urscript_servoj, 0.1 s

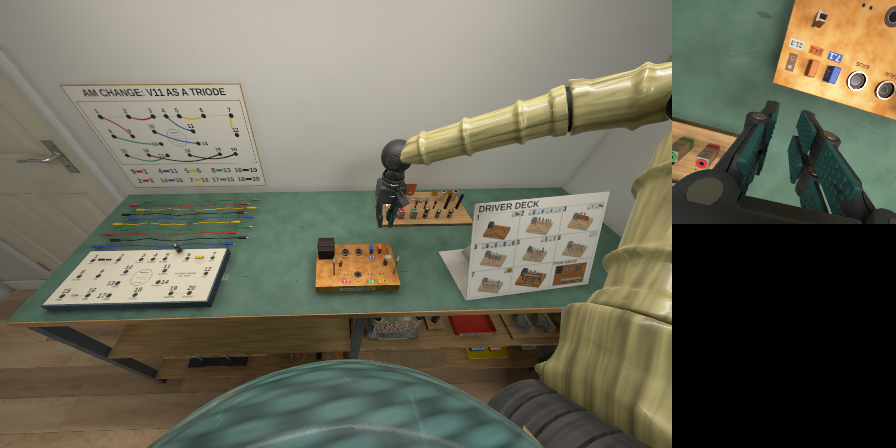R joints 131 47 35 116 -72 -60 60, 660 -286 134, -1 0 -100, 16 99 0, 22. Torso joints 650. Base. Camera 130 -16 681, 69 -13 -71, -19 -98 0
servoj([2.2922, 0.8214, 0.6039, 2.0190, -1.2601, -1.0445, 1.0392])
rq_move(204)
set_torso([0.650])
set_base([0.000, 0.000, 0.0000])

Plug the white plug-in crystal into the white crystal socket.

servoj([2.2473, 0.8068, 0.6251, 1.8975, -1.2249, -1.0646, 0.9423])
set_base([0.000, 0.000, -0.0002])
